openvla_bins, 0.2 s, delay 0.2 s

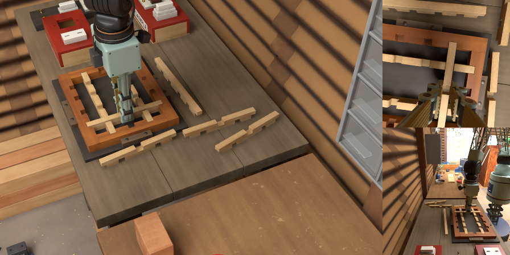R -170 -42 1338, 1 71 70, 42 63 -65, 15. Camera 955, -1 -71 -70

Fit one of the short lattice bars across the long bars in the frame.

128 128 128 128 128 128 0
